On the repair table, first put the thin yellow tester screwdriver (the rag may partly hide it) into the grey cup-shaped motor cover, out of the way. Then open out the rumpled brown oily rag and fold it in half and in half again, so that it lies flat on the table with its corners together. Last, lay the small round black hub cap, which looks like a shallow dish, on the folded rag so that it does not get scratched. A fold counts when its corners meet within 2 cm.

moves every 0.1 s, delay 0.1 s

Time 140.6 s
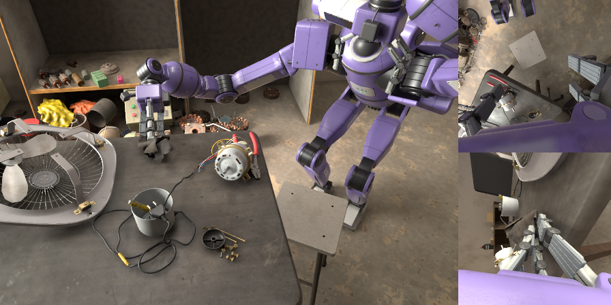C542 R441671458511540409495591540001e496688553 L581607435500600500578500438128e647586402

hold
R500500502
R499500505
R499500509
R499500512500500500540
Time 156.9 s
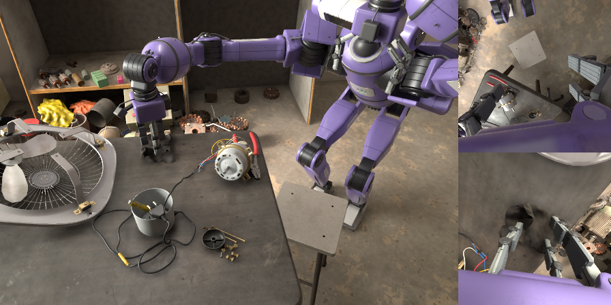C542 R444673452501600499462501593052e482634524 L581607435500600500578500438128e647586402

R500505499502500501508
R501506499501498500500
R501505499
R501504498501497500497
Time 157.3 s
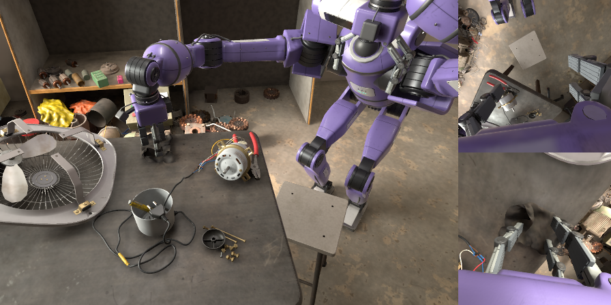C542 R445673451499600501461499592059e483634523 L581607435500600500578500438128e647586402

R502504498501497500507
R502505497500497500500
R502505497
R502505497500498499500
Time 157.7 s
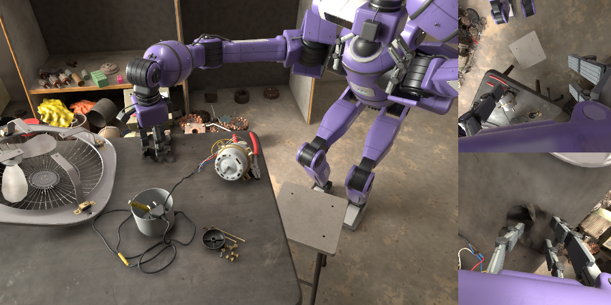C542 R445673450499600502458498591058e483634522 L581607436500600500578500438128e647586402

R502505498500498499513
R501504498499498499500
R501504499499498500500
R501504498500498500497
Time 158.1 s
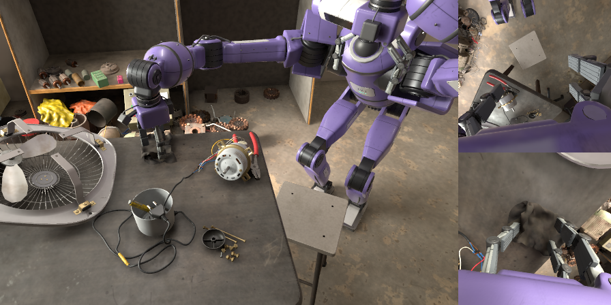C542 R446674449499600501455498590075e483634521 L581607435500600500578500438128e647586402

R501504498500498499507
R502505497
R502505497499498500500
R502505497
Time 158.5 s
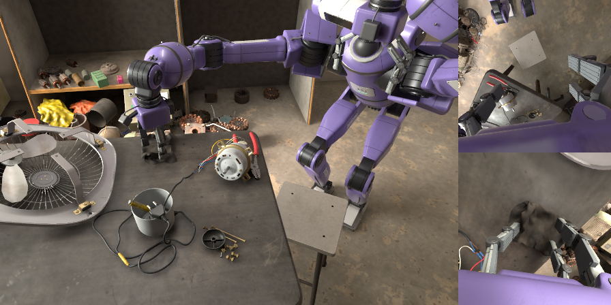C542 R447674449499600502454498589077e483634521 L581607436500600500578500438128e647586402

R501505498
R500504499499499499500
hold
R500504499
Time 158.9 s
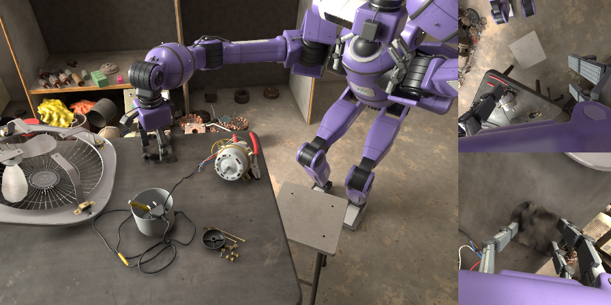C542 R447674448499600502452498588083e483635521 L581607436500600500578500438128e647586402

hold
hold
R501504495499499499503
R501504490
R502504483
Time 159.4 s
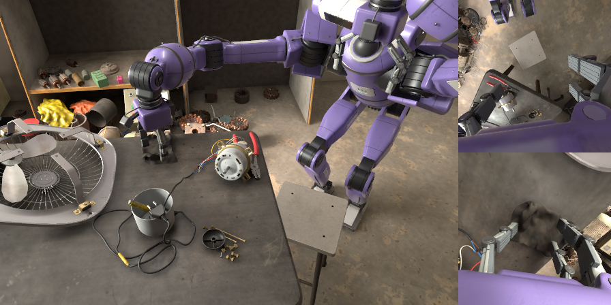C542 R447674447499600502452498588083e483635520 L581607436500600500578500438128e647586402

R503504479
R503503482499499500497
R502503487
R501500492
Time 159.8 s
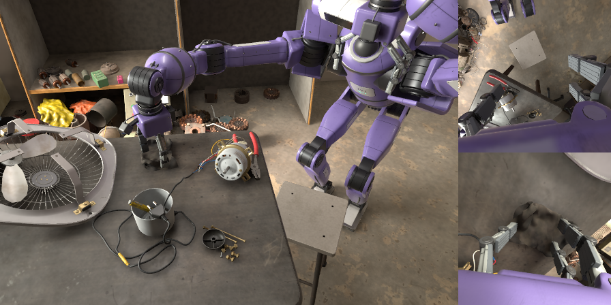C542 R448674441499600502452498588087e485635513 L581607435500600500578500438128e647586402

R500495496499500499490
R499487499499500499490
R498479501499502499490
R495476503499504500490
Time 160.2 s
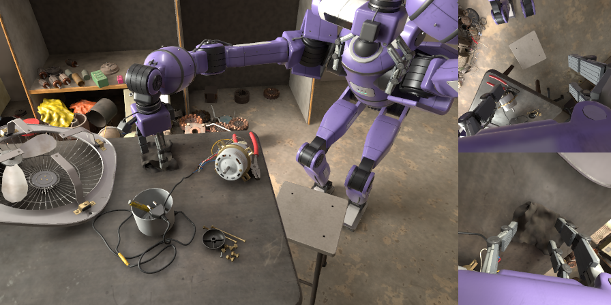C542 R448671439500600501452499588074e485633511 L581607435500600500578500438128e647586402

R493478504499506500494
R494483504500505500500
R496489502500504500500
R498495500
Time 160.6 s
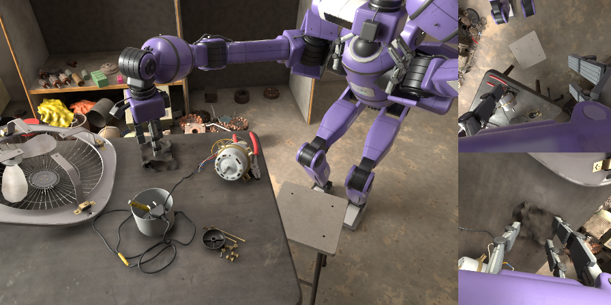C542 R446662441500600500458500591063e486629509 L581607435500600500578500438128e647586402

hold
R500500500
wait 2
R501503499500496500500
R502505496499492500500
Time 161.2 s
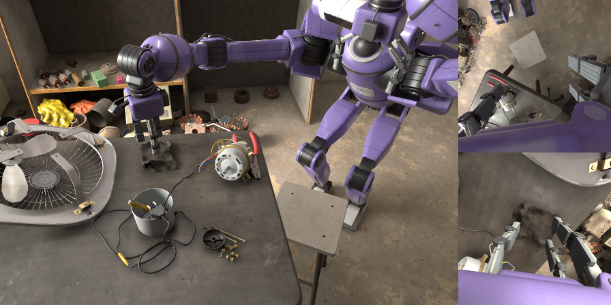C542 R445661441500600500460500591063e486628509 L581607435500600500578500438128e647586402

R503509493498485499500
R504513490498480498497
R504516490499481499500
R503518493500484500500
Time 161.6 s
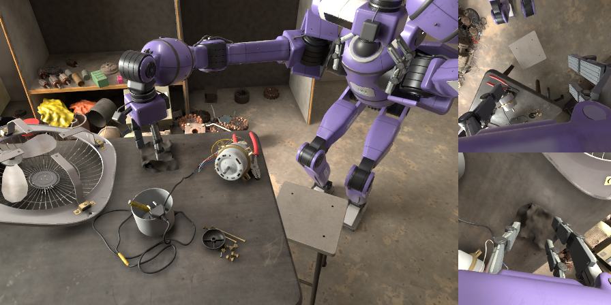C542 R447665438502600498441503581063e487630508 L581607435500600500578500438128e647586402

R502518496501490501500
R501515498501496502500
R500511500501499502500e499503504
R500507501501500501508e499500502
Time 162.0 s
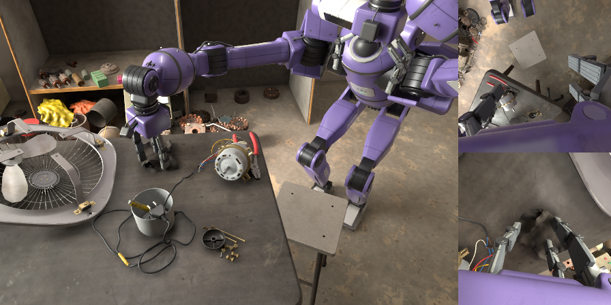C542 R448672436501600500429501571060e487633507 L581607435500600500578500438128e647586402

R500505500501500501500
R500505499
R501505499
R501505499500500500515
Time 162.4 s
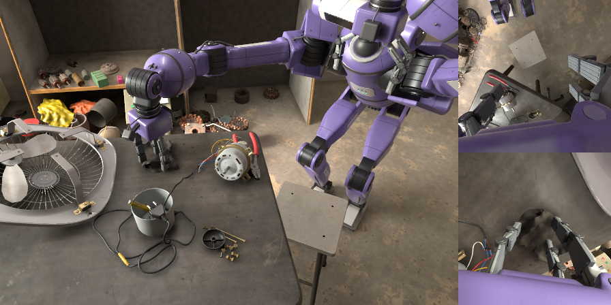C542 R448673436499600500429499570061e486633508 L581607435500600500578500438128e647586402

R501504499
R501504500
R501504499
R501504499501500499507
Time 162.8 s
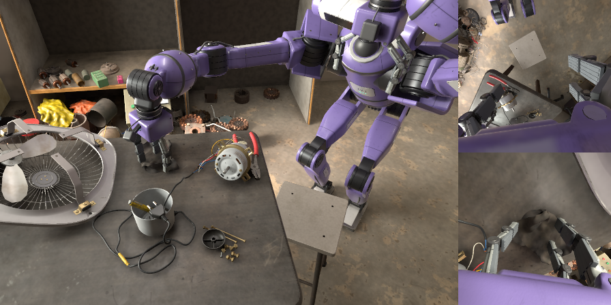C542 R449674435499600500429499570076e486634508 L581607435500600500578500438128e647586402

R501504499
R501503499
R501504499
R501504499500499500500
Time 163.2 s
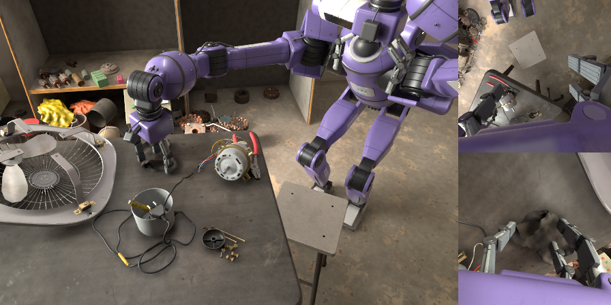C542 R449674435499600501429499570083e487634507 L581607435500600500578500438128e647586402

R501504499
R501503499
R501500500499500499500
R500495500499501499490
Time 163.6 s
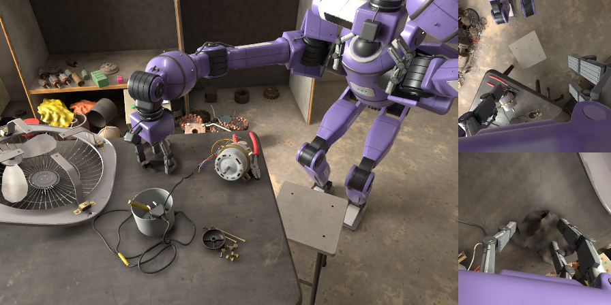C542 R449674435499600501428498569084e487634507 L581607435500600500578500438128e647586402

R498488502500504499490
R497481503500509499464
R494479506499516500500
R490480509500523500500
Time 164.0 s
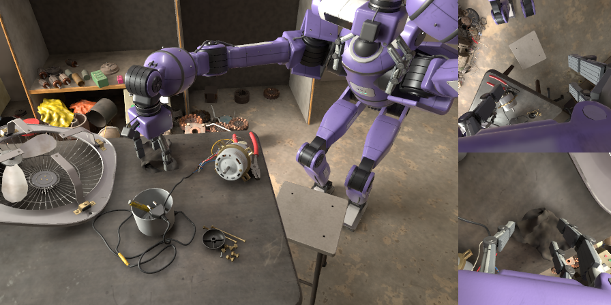C542 R449670435500600501433500574082e487632506 L581607435500600500578500438128e647586402

R488483510500525500500
R490486509500524500500
R492491507500519500500
R495494504500512500500
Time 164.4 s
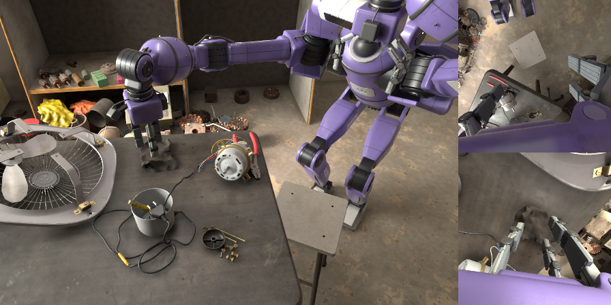C542 R444662439500600500463500593048e487628506 L581607435500600500578500438128e647586402

R498498502500506500500
hold
R500500500
hold
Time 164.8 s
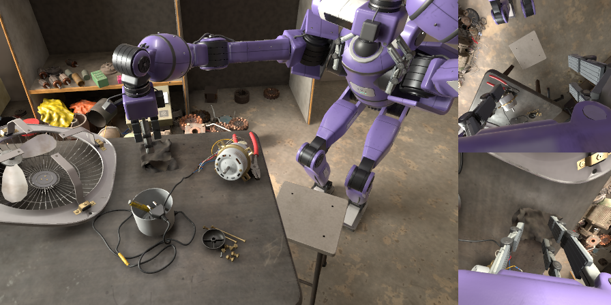C542 R443660440500600500474500597048e487627506 L581607435500600500578500438128e647586402

R500500500500500500490
R500503502500502500500
R499507504499505500500
R498512505498509500500
R498515506498511500500e495508518
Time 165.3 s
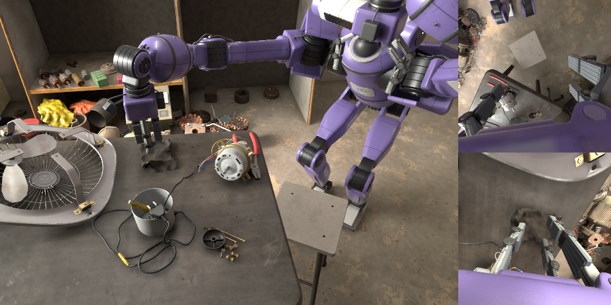C542 R443662441500600499479501598037e487628508 L581607435500600500578500438128e647586402

R499518506498510499500
R499518505498507499500
R499517502
R500514500
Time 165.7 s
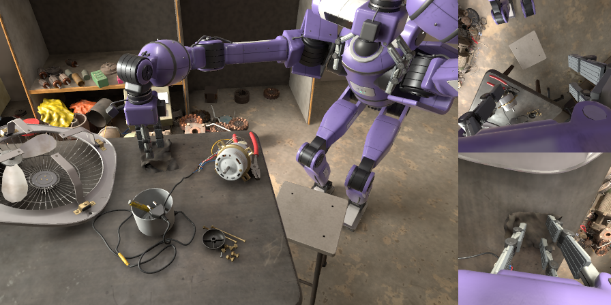C542 R442670444500600496492504600038e485632514 L581607435500600500578500438128e647586402

R500510500
R500506500500500500509
R500505499
R500505498501499500500
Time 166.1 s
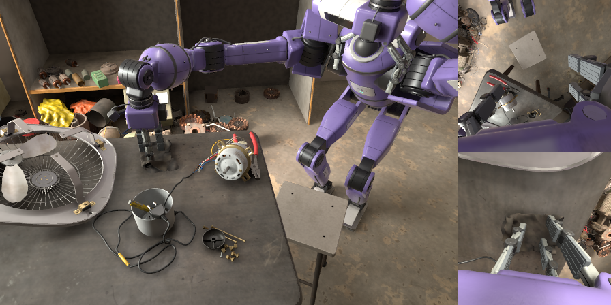C542 R442673444500600496492504600038e484634515 L581607436500600500578500438128e647586402

R500505497
R500505497500499500515
R500505497
R500504497
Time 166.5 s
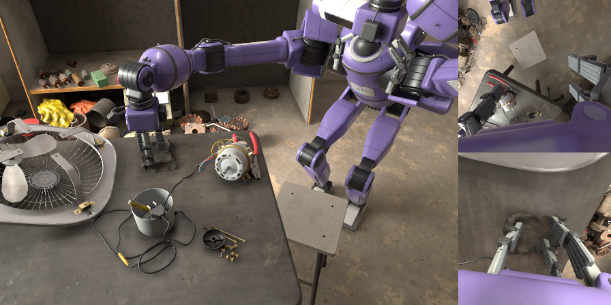C542 R442673442500600497491503600053e485634514 L581607435500600500578500438128e647586402

R500504496500499500500
R500505496500499500509
R500505497
R500505498
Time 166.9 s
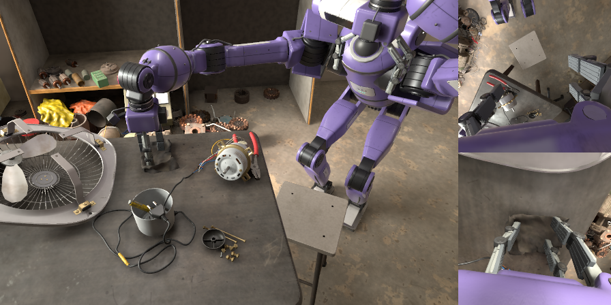C542 R443673441500600497490503599064e485634512 L581607435500600500578500438128e647586402

R500504497500499499500
R500505496500499499509
R500505496500499500500
R500505498
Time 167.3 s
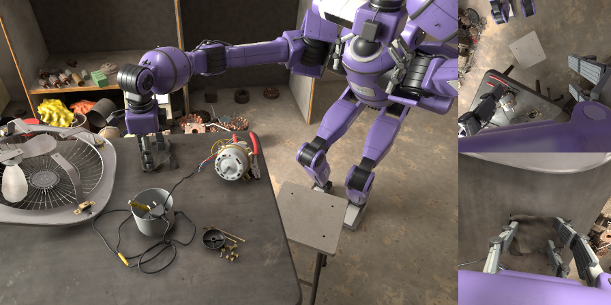C542 R443674440500600498489502599074e486634510 L581607435500600500578500438128e647586402

R500504497
R500505496500500500509
R500505496
R500504497
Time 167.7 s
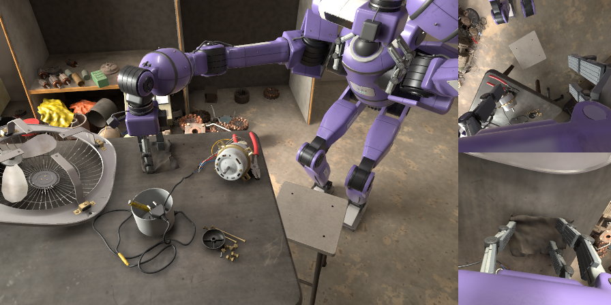C542 R443674439500600499489501599083e486634509 L581607435500600500578500438128e647586402

R500504497499499499500
R500504497
hold
R500505498
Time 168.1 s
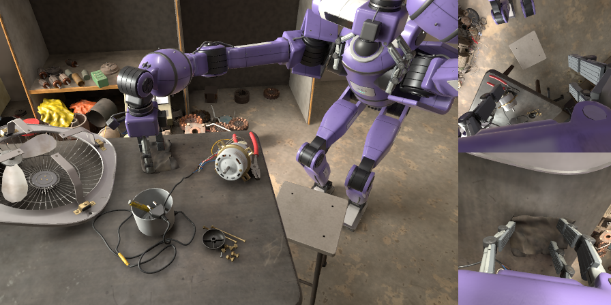C542 R443674438500600499488501599083e486634508 L581607435500600500578500438128e647586402

hold
hold
R500501499
R500496499500500500496
R501488501500505500500
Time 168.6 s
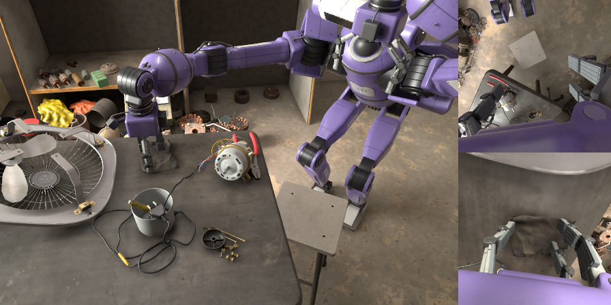C542 R443674438500600499489501599083e487634507 L581607435500600500578500438128e647586402

R501481504499512499500
R501479509498523499500
R502481512498532498500
R503484514497539497500
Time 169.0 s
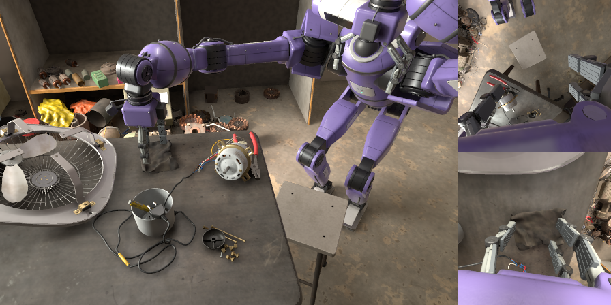C542 R443666441501600497514503599080e486631509 L581607435500600500578500438128e647586402

R503486515495542496500e493498526
R503490517494544494500
R503494516494544492500
R502500514493543491500
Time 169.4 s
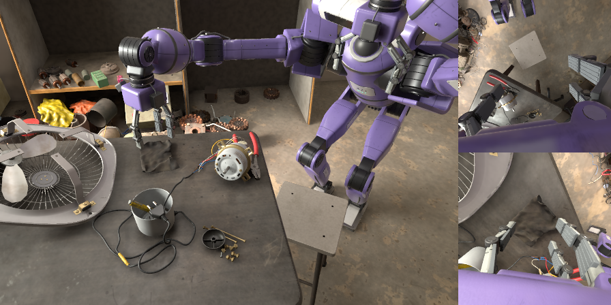C542 R445661447503599488571506570080e483631520 L581607435500600500578500438128e647586402

R502502513492542490500
R502502513492539490500e497505536
R502501512493535491500e499501535
R501501509495526494500
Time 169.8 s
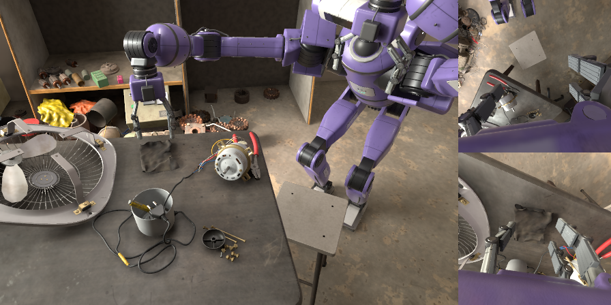C542 R446661453505596474599499516080e481634534 L581607435500600500578500438128e647586402

R501501505497516496500
R500502502499507498500
R500501500500502499500
hold
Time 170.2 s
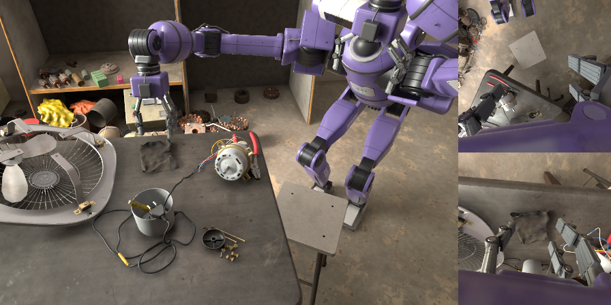C542 R446662455503595469600495495080e481634542 L581607435500600500578500438128e647586402

hold
R500500500500505499500
R500500501501512497500
R500500501503521495500
